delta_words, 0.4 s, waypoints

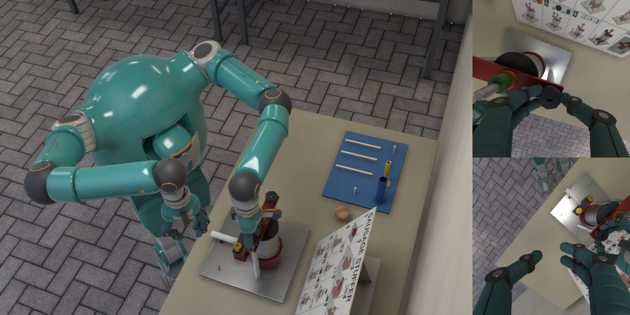R -225 1111 690, -1 100 1, 93 0 37, 27, tips 0 -22 145, 12 22 147, -12 21 147. L -78 1237 737, 1 100 0, -11 0 -99, 26, tips 0 21 146, 12 -21 146, -12 -22 146. Base. Camera 1463, -7 77 63, 100 10 0

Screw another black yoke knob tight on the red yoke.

R right 0 open 1t500500500i500500500m500501500 L left 2 cw 55 close 15t500488496i500509497m500513496 B500500500
